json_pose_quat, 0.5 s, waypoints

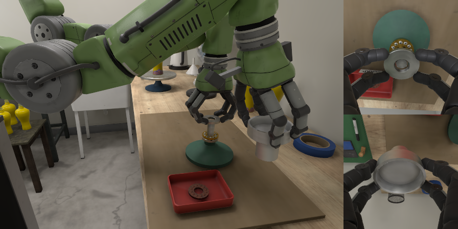R 591 -247 1102, 32 3 -95, -10 99 0, 59, tips 18 -39 146, 18 36 146, -18 37 146, -18 -40 146. L 558 -39 1019, 0 0 -100, 100 10 0, 33, tips 19 25 130, 18 -23 130, -18 -24 130, -18 26 131. Base. Camera 364 -567 1274, 15 91 -39, 99 -16 0
{"right": {"position": [0.591, -0.247, 1.102], "rotation": [0.161, -0.051, 0.986, 0.007], "gripper": 0.059, "thumb": [0.018, -0.039, 0.146], "index": [0.018, 0.036, 0.146], "middle": [-0.018, 0.037, 0.146], "ring": [-0.018, -0.040, 0.146]}, "left": {"position": [0.558, -0.039, 1.019], "rotation": [0.001, -0.672, -0.740, 0.000], "gripper": 0.033, "thumb": [0.019, 0.025, 0.130], "index": [0.018, -0.023, 0.130], "middle": [-0.018, -0.024, 0.130], "ring": [-0.018, 0.026, 0.131]}, "base": [0.000, 0.000, 0.000]}

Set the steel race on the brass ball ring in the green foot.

{"right": {"position": [0.591, -0.246, 1.103], "rotation": [0.162, -0.051, 0.986, 0.006], "gripper": 0.045, "thumb": [0.018, -0.022, 0.143], "index": [0.022, 0.013, 0.141], "middle": [-0.014, 0.012, 0.140], "ring": [-0.014, -0.015, 0.141]}, "left": {"position": [0.559, -0.039, 0.981], "rotation": [0.000, -0.672, -0.741, 0.000], "gripper": 0.018, "thumb": [0.018, 0.022, 0.129], "index": [0.018, -0.017, 0.128], "middle": [-0.018, -0.016, 0.127], "ring": [-0.018, 0.018, 0.127]}}
